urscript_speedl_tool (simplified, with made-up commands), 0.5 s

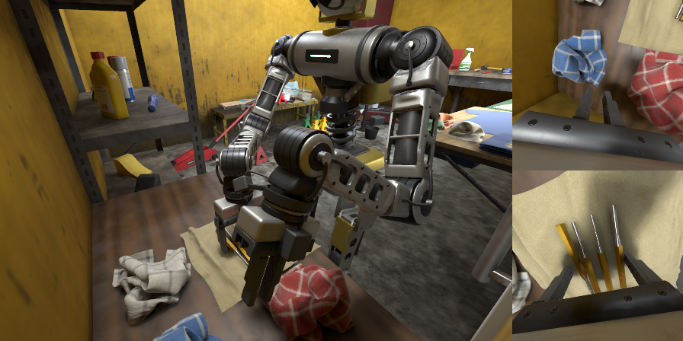R -41 432 459, 4 100 -6, 84 0 54, 95. L -4 313 225, -30 90 -32, 77 42 47, 20. Base. Camera 1269, -1 46 89, 100 2 0

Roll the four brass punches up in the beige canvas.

right: speedl(in_tool([-0.001, 0.000, -0.001, 0.00, 0.00, 0.00]), a=5)
right: rq_move(67)
left: speedl(in_tool([0.000, 0.000, 0.000, 0.00, 0.00, 0.00]), a=5)
left: rq_move(209)
set_base([0.000, 0.000, 0.000])
